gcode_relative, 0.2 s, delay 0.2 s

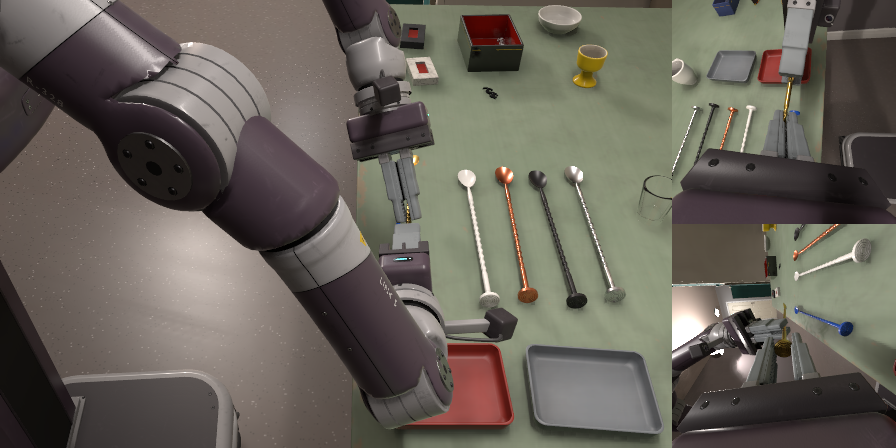R 516 -158 125, 16 95 -26, 11 -28 -95, 24. L 526 -88 113, 16 -71 -69, -95 8 -30, 6. Camera 405 -674 665, 4 72 -70, 100 -6 0

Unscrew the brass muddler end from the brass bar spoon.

T1 G91 G1 X0.1 Y-0.2 Z0.7 A-4.9 B-21.9 C7.3 S0.0
T2 G91 G1 X0.0 Y0.0 Z0.0 A0.0 B0.0 C0.0 S0.2
